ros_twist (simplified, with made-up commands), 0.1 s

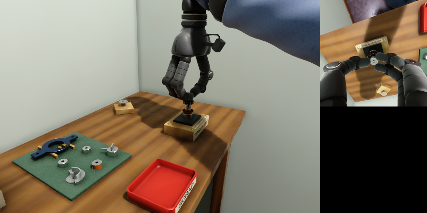R 790 -70 97, 1 0 -100, -35 94 0, 10, tips 0 -19 158, 15 14 160, -15 14 161. Base. Camera 287 188 289, 88 -31 -37, -33 -94 1

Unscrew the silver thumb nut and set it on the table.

twist: {linear: {x: -0.001, y: 0.002, z: 0.004}, angular: {x: -0.06, y: 0.00, z: 1.56}}
gripper: {position: 0.000}
thumb: {thumb_x: 0.000, thumb_y: 0.000, thumb_z: 0.000}
index: {index_x: 0.000, index_y: 0.000, index_z: 0.000}
middle: {middle_x: 0.000, middle_y: 0.000, middle_z: 0.000}
cmd_vel: {linear: {x: 0.000, y: 0.000}, angular: {z: 0.00}}
